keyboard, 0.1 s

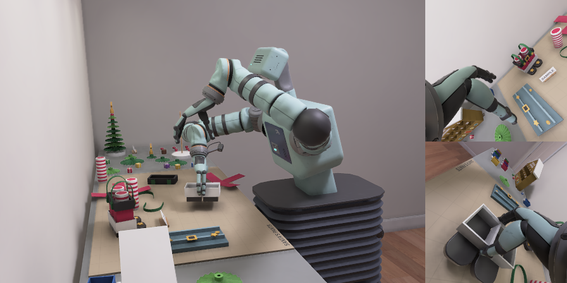R -49 462 1435, 1 100 0, -6 0 -100, 60, tips 13 4 105, 18 78 107, 3 74 106. L -57 230 1181, 0 100 0, 97 0 22, 81, tips 13 10 103, 18 -89 104, 3 -90 105. Base. Camera 539, -1 20 98, 100 3 0

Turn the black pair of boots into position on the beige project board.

R> a1 e4 x15
